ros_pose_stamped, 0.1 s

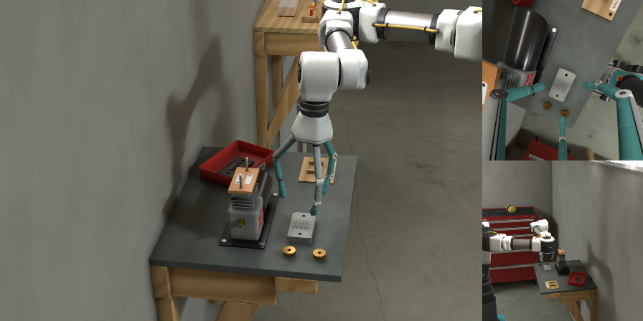R 501 -6 893, 7 3 -100, -96 28 -6, 91, tips 0 -50 200, 46 26 200, -45 26 200. Base. Camera 567 1456 1832, 4 -87 -50, -100 -3 -4
pose: {position: {x: 0.5014, y: -0.0056, z: 0.8934}, orientation: {x: -0.599, y: 0.800, z: -0.008, w: 0.039}}
gripper: {position: 0.0907}
thumb: {thumb_x: 0.0000, thumb_y: -0.0498, thumb_z: 0.1996}
index: {index_x: 0.0460, index_y: 0.0262, index_z: 0.1999}
middle: {middle_x: -0.0454, middle_y: 0.0263, middle_z: 0.1998}
base: {forward: 0.0000, left: 0.0000, turn_left: 0.000}

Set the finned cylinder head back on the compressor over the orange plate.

pose: {position: {x: 0.4994, y: -0.0052, z: 0.8610}, orientation: {x: -0.648, y: 0.762, z: -0.001, w: 0.002}}
gripper: {position: 0.0887}
thumb: {thumb_x: 0.0000, thumb_y: -0.0502, thumb_z: 0.1995}
index: {index_x: 0.0444, index_y: 0.0259, index_z: 0.1998}
middle: {middle_x: -0.0443, middle_y: 0.0259, middle_z: 0.1992}
base: {forward: 0.0001, left: -0.0001, turn_left: 0.000}
